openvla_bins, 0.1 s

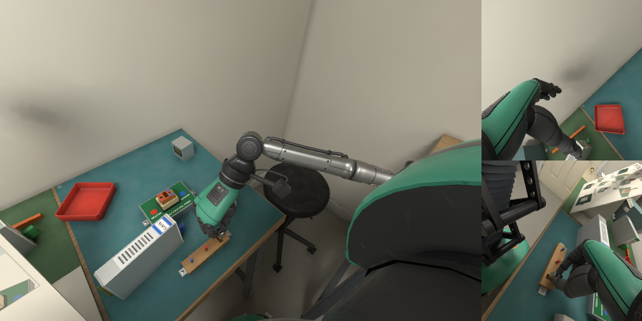R -51 163 497, -2 70 71, -73 48 -49, 0, tips 15 36 124, 16 56 125, 7 44 67, -10 41 60, -22 40 54. L -431 -78 328, -3 70 71, 52 62 -59, 96, tips 15 12 123, 21 -106 124, 4 -106 125, -13 -107 122, -28 -104 102. Base. Camera 526, 3 -70 -71

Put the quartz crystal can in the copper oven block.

123 122 127 130 129 127 0 128 128 128 128 128 128 128 128 128 128 128 128 128 128 128 128 128 128 128 128 128 255 128 128 128 128 128 128 128 128 128 128 128 128 128 128 128 128 128 128
